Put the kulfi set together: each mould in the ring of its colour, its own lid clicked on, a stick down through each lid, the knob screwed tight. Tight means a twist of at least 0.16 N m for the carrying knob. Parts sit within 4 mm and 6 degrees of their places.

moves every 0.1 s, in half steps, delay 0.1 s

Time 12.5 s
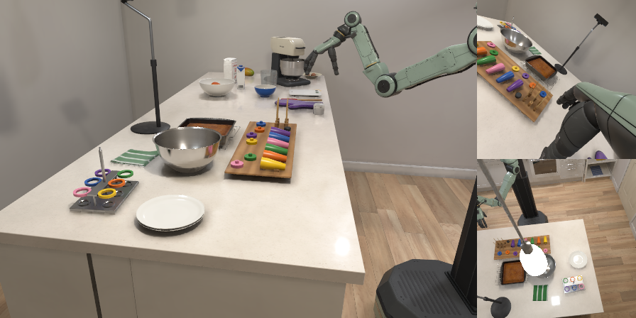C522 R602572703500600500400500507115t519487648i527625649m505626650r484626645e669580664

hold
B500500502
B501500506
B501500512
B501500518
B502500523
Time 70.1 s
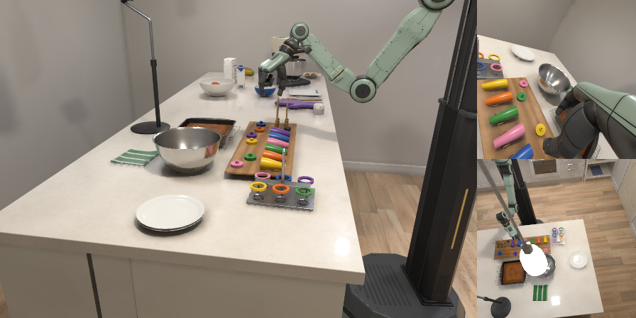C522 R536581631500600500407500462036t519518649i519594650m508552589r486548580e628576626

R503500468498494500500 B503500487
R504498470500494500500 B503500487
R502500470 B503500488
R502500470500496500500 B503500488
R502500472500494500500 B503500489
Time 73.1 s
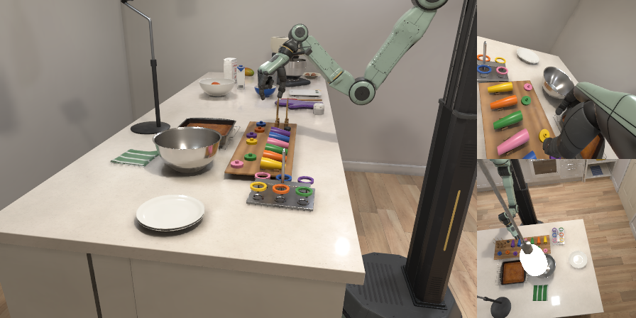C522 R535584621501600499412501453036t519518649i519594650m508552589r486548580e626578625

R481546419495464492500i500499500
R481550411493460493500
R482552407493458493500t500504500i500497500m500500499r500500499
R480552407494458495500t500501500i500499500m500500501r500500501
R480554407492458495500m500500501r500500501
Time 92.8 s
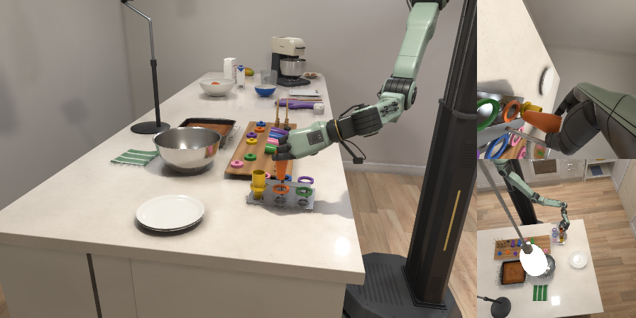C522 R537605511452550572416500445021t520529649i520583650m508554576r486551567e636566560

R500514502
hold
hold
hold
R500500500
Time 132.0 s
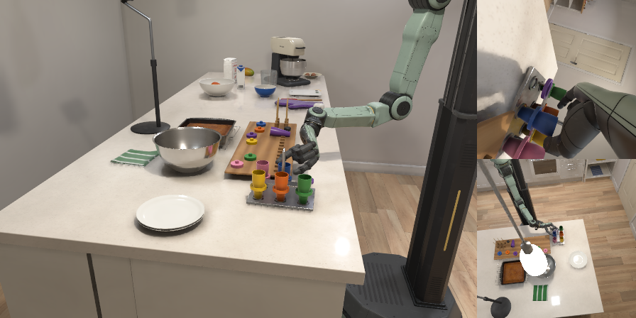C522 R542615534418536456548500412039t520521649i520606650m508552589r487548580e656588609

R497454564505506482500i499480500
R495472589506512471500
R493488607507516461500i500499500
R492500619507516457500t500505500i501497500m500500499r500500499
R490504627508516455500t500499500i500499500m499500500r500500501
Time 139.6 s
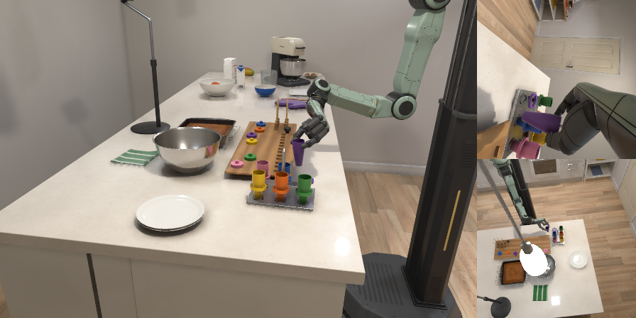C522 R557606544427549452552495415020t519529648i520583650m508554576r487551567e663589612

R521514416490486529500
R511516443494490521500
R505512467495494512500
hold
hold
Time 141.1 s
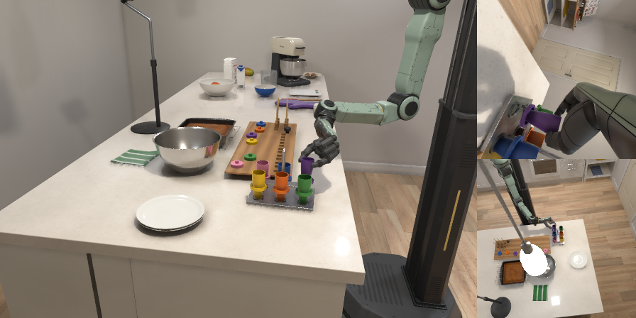C522 R560617529426539445560499420020t520529649i520583650m508554576r487551567e664589611

R500526500
R500518500
R500512500
R500510500t501509498i501491498
Rt500503499i500497499
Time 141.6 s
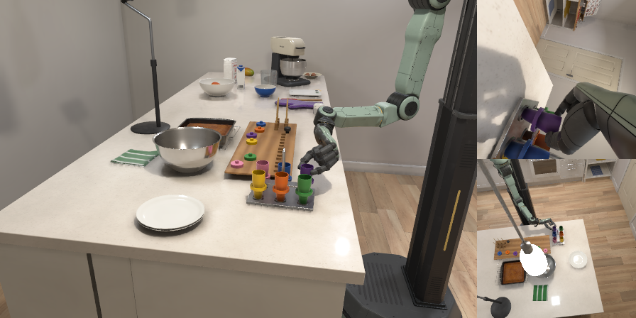C522 R560622529426539445560499420020t520529649i520583650m508554576r487551567e663589611

Rt500499500i500501500
hold
Rt501500500i500501500
Rt501499500
Rt501497500i500503500
Rt500493500i500507500m500499504r500499504
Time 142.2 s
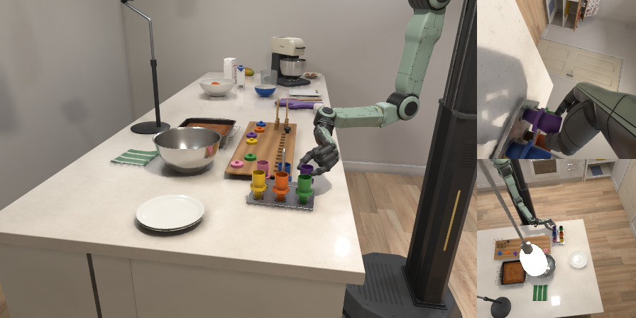C522 R560622529426539445560499420024t520527649i520585650m508554576r487551567e663589611

Ri500506500m500499507r500499506
Rt500496500i500503500m500500507r500499507
Rt500499500m500500507r500499507
Rm499500506r500499506
Rm499499505r500499504
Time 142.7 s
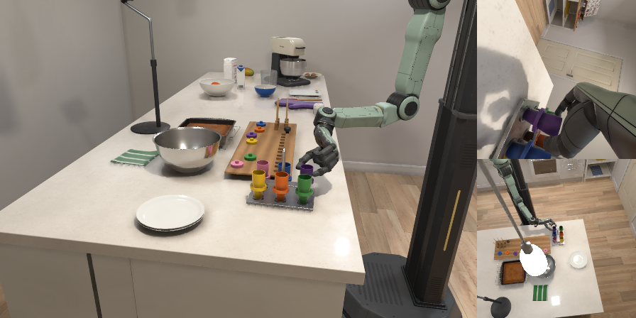C522 R560622529426539445560499420033t520521649i520591650m508553585r487550576e663589611

Rr500499502
Rm500500502r500499501
hold
R500494500
R500486502
R499474508500502498500
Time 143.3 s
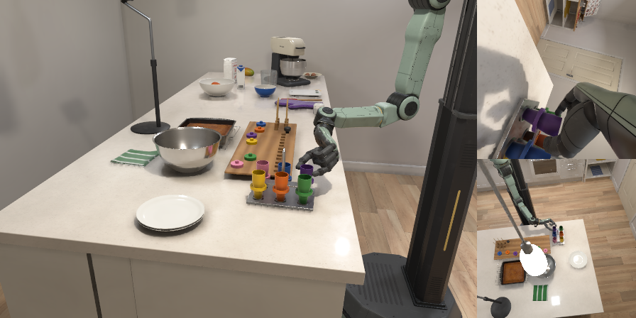C522 R560621529426539445560499420032t520521649i520591650m508553589r487548579e664589611

R493466517502504494500
R481464540503510486500
R469470565504514478500t500502500i500499500
R457480592506520469500t500503500i500497500
R449488609509524463500t500507499i500493499m500500497r500501498
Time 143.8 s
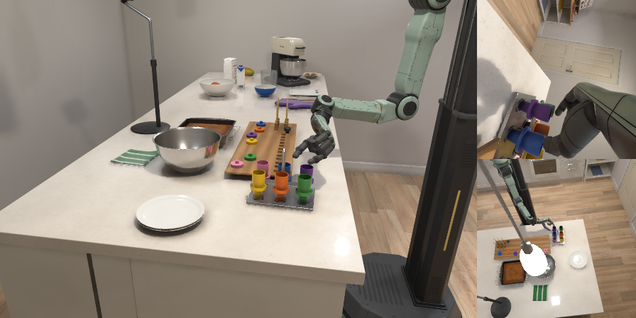C522 R554613544428553454550492414031t520522649i520591650m508553589r487548579e661589612

R445492615509526461500t499502500i499498500m501500500r500500501
R445492617509526459500t500502500i500499500m500500501r500500501
R443494619511526459500t500505500i500495500m500500499r500500499
R441498619511528459500t500501500i500498500m500500501r500500501
R443504617511528459500m500500501r500500501
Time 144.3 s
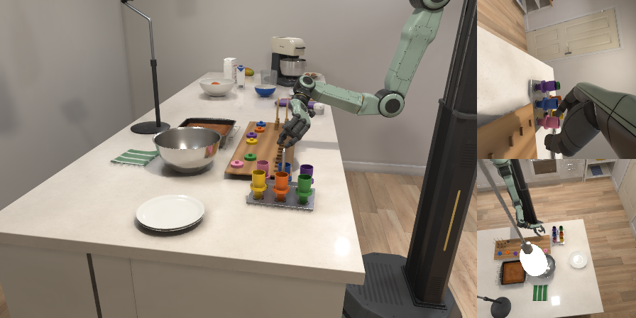C522 R541612574443577472526485405022t520528648i520585650m508552588r487549579e644586616

R443508617511526459500t500504499i500496499m499500500r500500499
R441514617511526459500t500499500i499500500m500500501r500500499
R443516617511526461500t500504500i500496500m500500499
R449516609511524463500t501507499i501493499m500500497r500500497
R452514598509522467500t501512498i502488498m500500496
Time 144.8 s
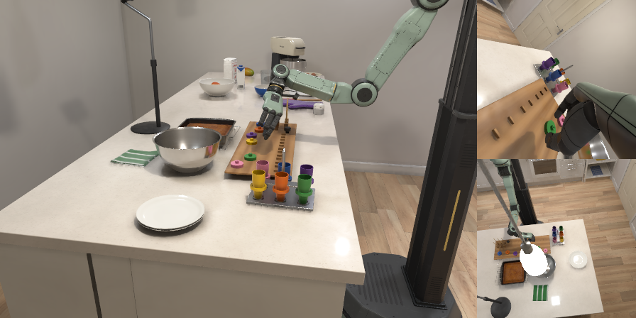C522 R527617606472595490497489401019t520529648i520583650m508552589r487548579e620575626

R457512586508520471500t500497501i500502501m500500502r500500502
R462510575508516475500m500500503
R467510567508514477500r500500503
R474508552507512483500m500501501
R483504538503508490500
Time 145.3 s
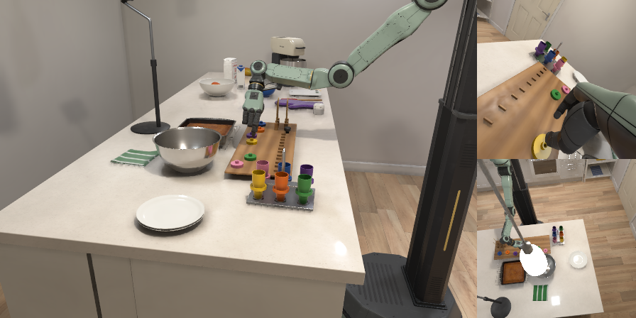C522 R518620628496600499479498402020t520529649i520583650m508552589r487548580e602558636

R491502519502504496500m500500501
R496500506502502500500
hold
hold
R500506498
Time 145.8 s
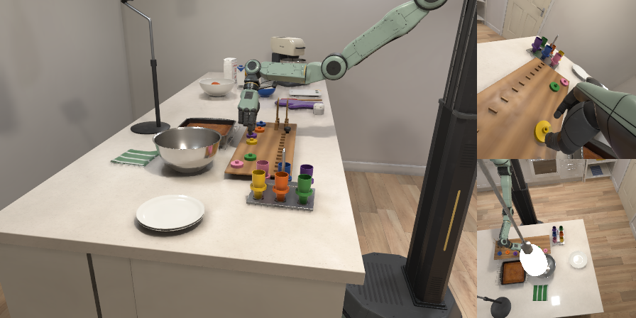C522 R516621632500600500477500403021t520528649i520583650m508552590r487548580e600556637

R502514500
R502524500
R502530500502502500500
R500528500
R502524500500500500500
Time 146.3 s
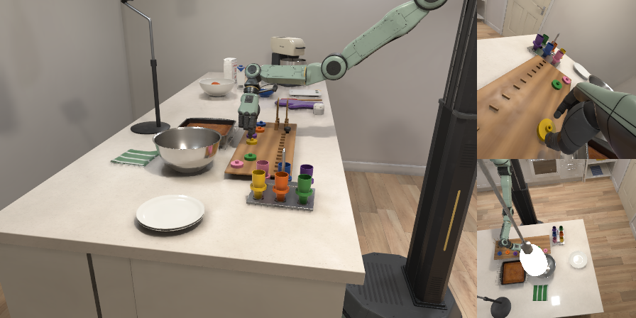C522 R517627632500600501476501403021t520528649i520583650m508552590r487548580e600556637

R500516500
R500510500
hold
R500500500
Rt500503500i500497500
Rt500507500i500493500
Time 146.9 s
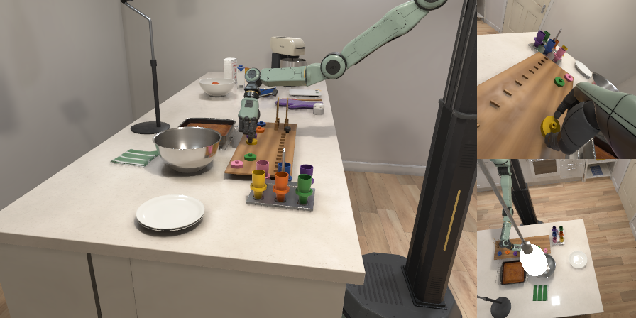C522 R517630632500600500476500403020t520528649i520583651m508552590r487548580e599555637

hold
Rt500506500i501492500
Rt500505499i501492499
Rt500500499i501492499
Rt500504499i501495499
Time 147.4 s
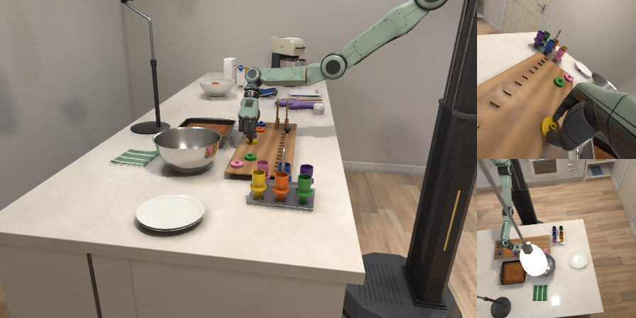C522 R517629632500600500476500403012t520533649i521576651m508552590r487548580e599555637

Rt500509498i501491497m500500498r500500498
Rt501515497i502487496m500499496r500500496
Rt501517496i502485495
Rm500500496r500500496
Rm500500496r500500497
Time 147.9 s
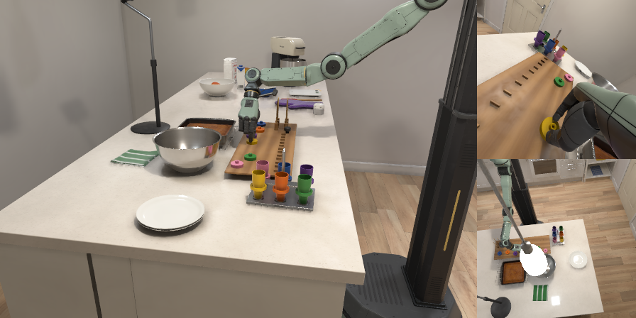C522 R517630632500600500476500403011t520533649i521575651m508552586r487548576e599555637

Rm500500496r500500497
Rm500500496r500501497
hold
Rm500500496r500501497
R500498500
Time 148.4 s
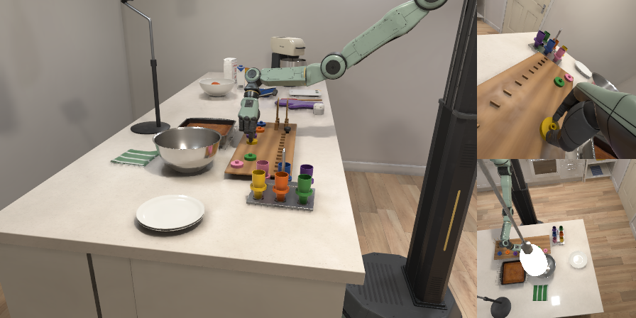C522 R517630632500600500476500403012t520533649i521575651m508552580r487550571e599555637

R500494500m500501497r500501497
R500482498
R500470494
R502462476500504500500m500501498r500501499
R500462452500508500500
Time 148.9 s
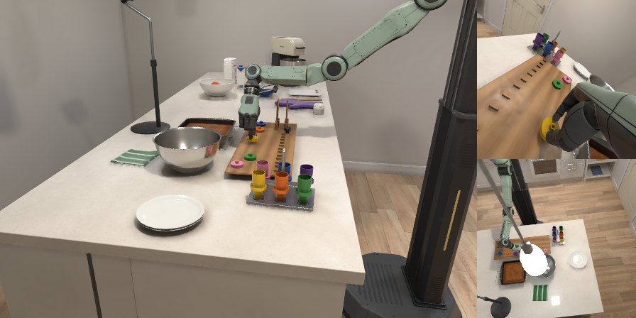C522 R517622629500600501474500403012t520533649i521575651m508554576r487551568e601558636

R501468420500514500500
R502474396500518500500
R502478381500520498500
R500480376498522500500
R502482373498522500500
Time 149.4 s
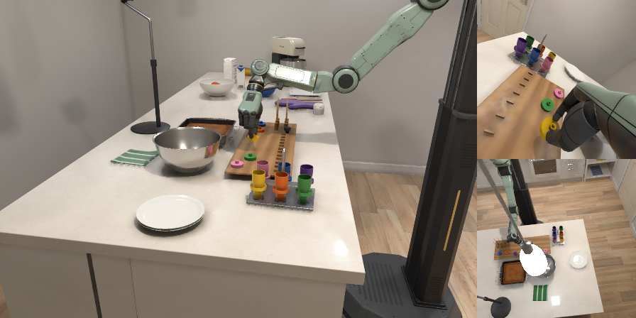C522 R517616602500600501459501409012t520533649i521575651m508554575r487551567e610568621

R502482375500522500500
R502480375500522500500
R502480373498520502500
R502480373498520502500
R502480375498522500500
